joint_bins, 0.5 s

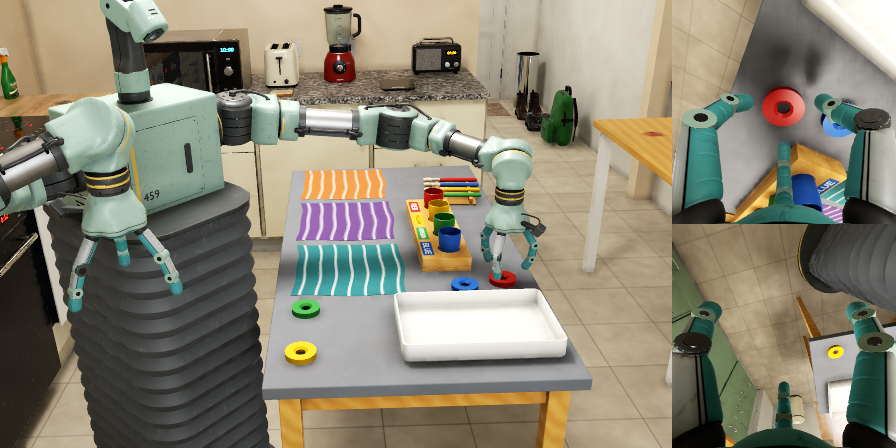R joints 101 56 -73 132 -116 132 121, 342 -249 252, 0 0 -100, 0 100 0, 142, tips 0 -82 147, 71 41 147, -71 41 147. L joints 80 52 -85 52 -124 101 -109, 564 521 44, 0 0 -100, 23 -97 0, 78, tips 0 47 147, 41 -24 147, -40 -23 147. Torso joints 391. Base. Camera 1195 -689 739, -62 67 -41, 74 67 -3

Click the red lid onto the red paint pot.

128 128 128 128 128 128 128 255 128 128 128 128 128 128 128 128 128 127 129 128 129 128 127 129 140 128 128 128 128 128 128 128 128 128 128 128 128 128
